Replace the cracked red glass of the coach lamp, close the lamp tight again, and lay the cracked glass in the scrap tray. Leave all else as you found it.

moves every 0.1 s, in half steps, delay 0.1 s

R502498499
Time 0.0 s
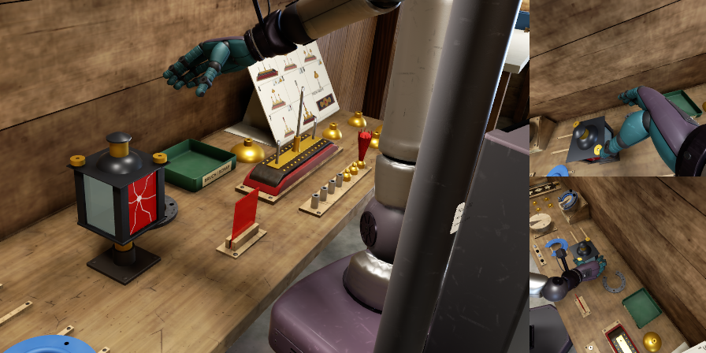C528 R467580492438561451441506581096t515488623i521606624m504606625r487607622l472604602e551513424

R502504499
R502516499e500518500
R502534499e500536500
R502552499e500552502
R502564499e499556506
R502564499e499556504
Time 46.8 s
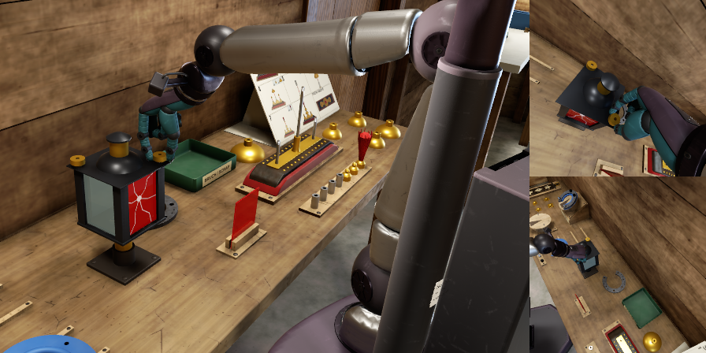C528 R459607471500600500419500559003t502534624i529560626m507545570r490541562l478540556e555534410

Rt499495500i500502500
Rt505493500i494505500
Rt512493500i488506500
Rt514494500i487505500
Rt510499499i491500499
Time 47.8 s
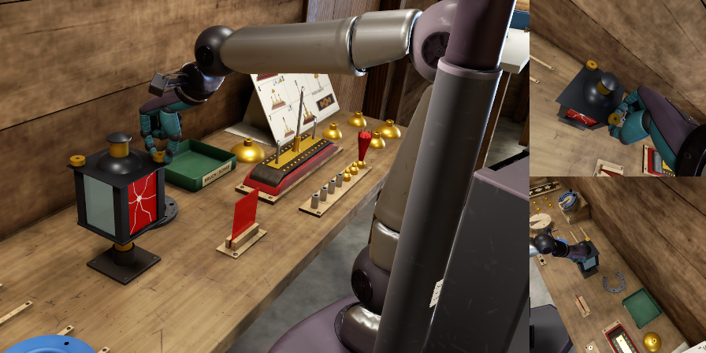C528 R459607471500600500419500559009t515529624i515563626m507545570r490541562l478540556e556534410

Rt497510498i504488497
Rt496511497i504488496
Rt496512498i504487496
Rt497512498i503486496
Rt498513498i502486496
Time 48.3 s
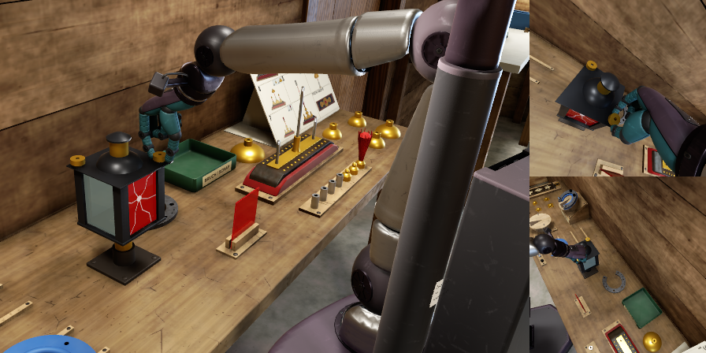C528 R459607471500600500419500559007t509531624i522562626m507545570r490541562l478540556e556534410

Rt499513498i500486496
Ri499486496
Rt496500500i503497499
Rt495497500i504500499
Rt497495500i502502499
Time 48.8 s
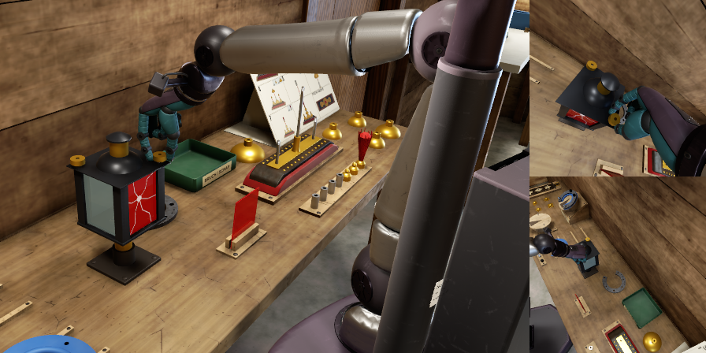C528 R459607471500600500419500559002t502535624i529559626m507545570r490541562l478540556e555534410

Rt502493500i496505500
Rt509492500i490506500
Rt514493500i487506500
Rt512497500i490502500
Rt507503499i495496499
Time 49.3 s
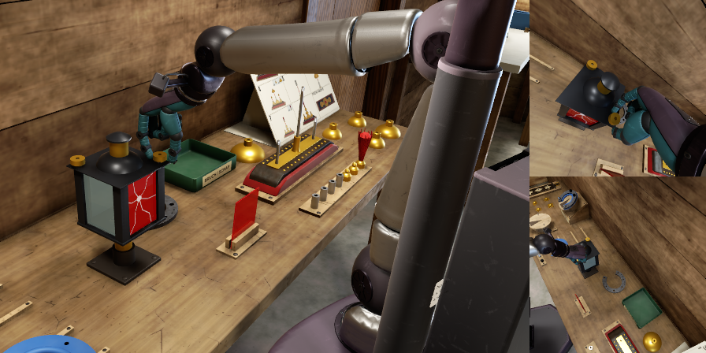C528 R460607471500600500419500559015t511525624i519566625m507545570r490541562l478540556e556534410

Rt503510498i499490498
Rt501513498i500487498
Rt498510498
Ri502488497
Rt498510498i504488497
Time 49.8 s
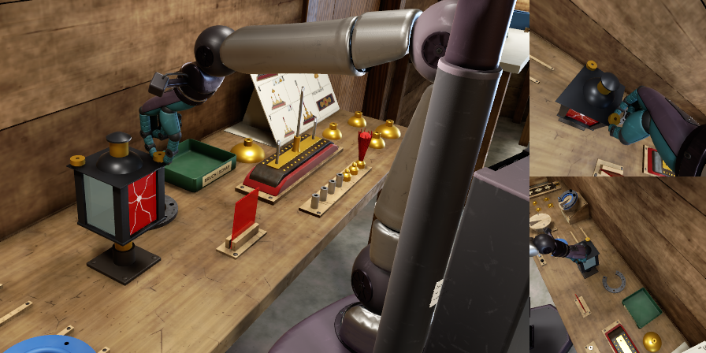C528 R459607471500600500419500559009t514530624i515563626m507545570r490541562l478540556e556534410

Rt497511498
Rt496512498i504487496
Rt496512498i504487496
Rt497513498i504486496
Rt498513498i501485496
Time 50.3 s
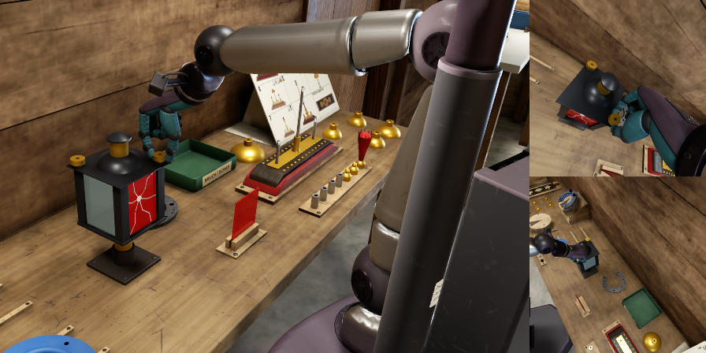C528 R459607471500600500419500559007t508532624i523562626m507545570r490541562l478540556e556534410

Rt500512498i499486496
Rt496501500i502496500
Rt495497500i503499499
Ri503501499
Rt500494500i499503499
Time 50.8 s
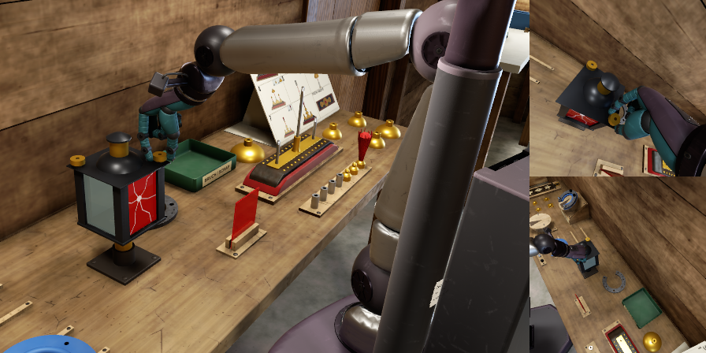C528 R459607471500600500419500559003t501534624i530559626m507545570r490541562l478540556e556534410

Rt507493500i493506500
Rt513492500i488506500
Rt513495500i487504500
Rt509500499i492499499
Rt504507499i497493499
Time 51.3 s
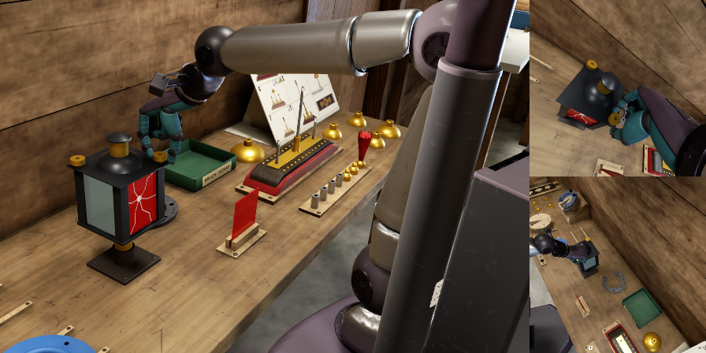C528 R460607471500600500419500559016t513525624i517566625m507545570r490541562l478540556e556534410

Rt502512498i501488498
Rt498511498i501487498
Rt498510498i502488497
Rt498510498i503488497
Rt498510497i504488496
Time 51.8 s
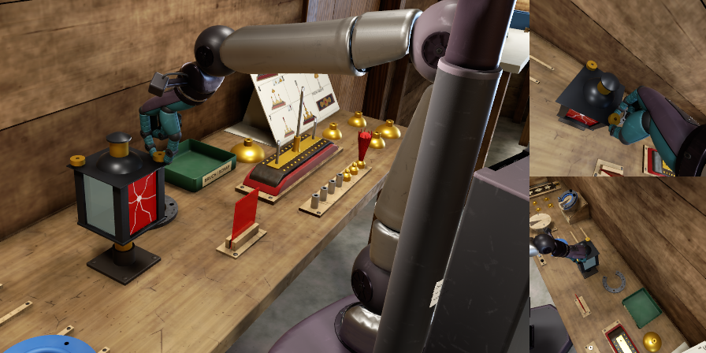C528 R459607471500600500419500559009t514530624i516563626m507545570r490541562l478540556e556534410

Rt497511497i504488496
Rt496512498i504487496
Rt496513498i503486496
Rt498513498
Rt500512498i500486496
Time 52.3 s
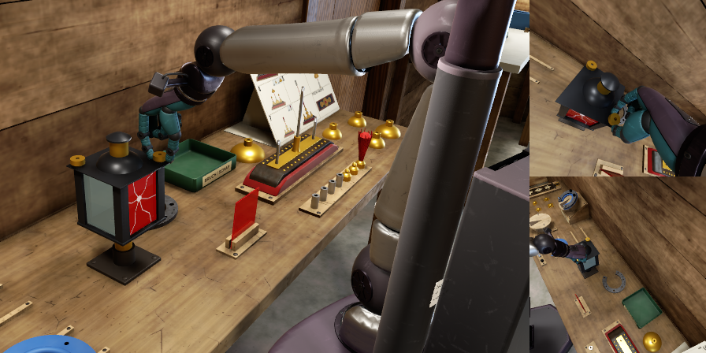C528 R459607471500600500419500559005t507533624i525561626m507545570r490541562l478540556e556534410

Rt496502500i502495500
Rt495499500i503498500
Rt495497500i503500499
Rt498496500i501502499
Rt504493500i495505499
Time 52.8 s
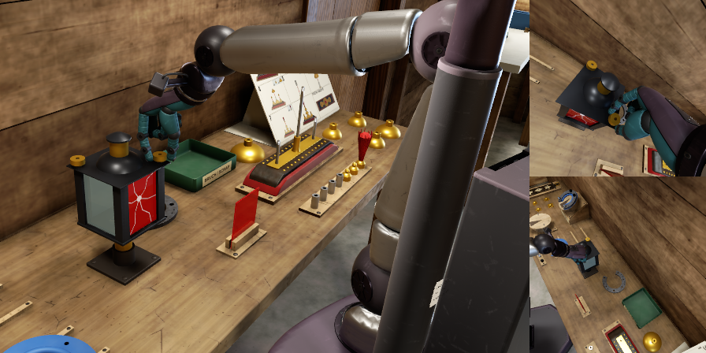C528 R460607471500600500419500559005t500532624i531560625m507545570r490541562l478540556e556534410

Rt511492500i489507500
Rt514493500i487505500
Rt511498500i491501500
Rt506505499i496495499
Rt502511498i499489498
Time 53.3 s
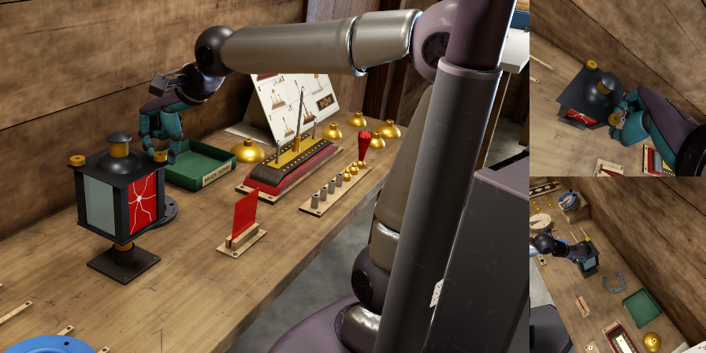C528 R460607471500600500419500559014t515526624i516565625m507545570r490541562l478540556e556534410

Rt501513498i501487498
Rt498510498
Ri503488497
Rt497510497
Rt497511497i504488496
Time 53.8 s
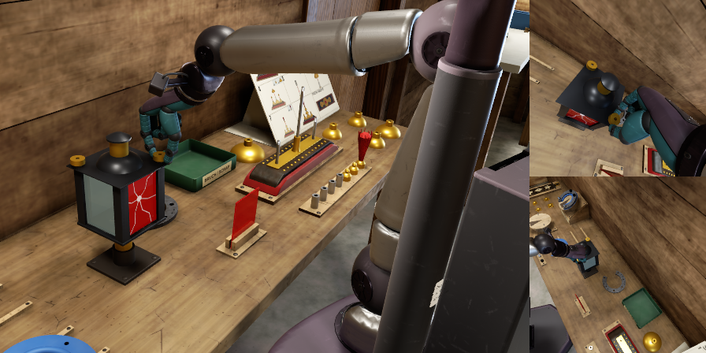C528 R459607471500600500419500559009t514530624i517563626m507545570r490541562l478540556e556534410

Rt496512498i504487496
Rt497513498i504487496
Rt497513498i502486496
Rt499513498i501486496
Ri499486496
